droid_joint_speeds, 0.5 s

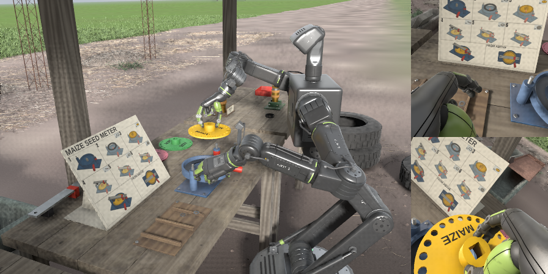R joints 110 15 -92 111 69 -79 104, 437 77 226, 2 23 -97, 100 2 3, 40, tips 15 19 124, 24 75 125, 5 74 125, -10 43 56, -22 42 51. L joints -29 65 42 117 91 -61 30, 398 381 142, 10 -58 -81, -99 -16 0, 85, tips 15 3 124, 23 -96 125, 6 -97 125, -10 -40 66, -21 -39 60. Torso joints 379. Base. Camera 296 1534 714, 10 -93 -35, -99 -10 -2

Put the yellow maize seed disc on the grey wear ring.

[-0.30, -0.13, -0.14, -0.17, -0.30, 0.35, -0.22, 0.73, 0.000, 0.000, 0.000, 0.000, 0.000, 0.000, 0.000, 0.000, 0.000, 0.000, 0.000, 0.000, 0.000, 0.000, 0.000, 0.00, 0.00, 0.00, 0.00, 0.00, 0.00, 0.00, 0.11, 0.000, 0.000, 0.000, 0.000, 0.000, 0.000, 0.000, 0.000, 0.000, 0.000, 0.000, 0.000, 0.000, 0.000, 0.000, 0.000, 0.000, 0.000, 0.000]
